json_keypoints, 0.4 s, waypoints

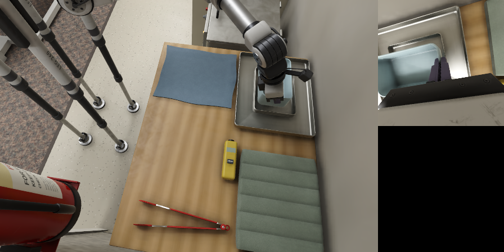R 930 -188 99, 42 0 -91, 0 -100 -1, 3. Camera 699 -609 717, -6 41 -91, 99 16 0
{"arm": {"points": [879.8, -188.6, 207.6, 929.9, -176.3, 98.6, 929.9, -199.7, 98.5]}}

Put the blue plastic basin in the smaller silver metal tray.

{"arm": {"points": [899.7, -187.9, 177.3, 949.5, -176.6, 68.2, 949.7, -196.9, 68.1]}}
